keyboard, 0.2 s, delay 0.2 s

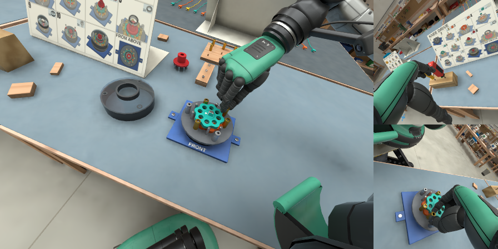R 130 209 212, -3 100 -6, -87 -6 -49, 0, tips 15 37 124, 16 59 126, 7 45 64, -10 42 56, -22 42 51. L -391 -29 146, -2 98 18, 7 18 -98, 96, tips 15 12 123, 21 -106 124, 4 -106 125, -13 -107 122, -28 -104 102. Base. Head -26 35. Camera 1084, 13 80 58, 99 -16 0

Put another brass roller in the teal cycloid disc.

R> z2 thumb 0 -2 1 index 0 2 0
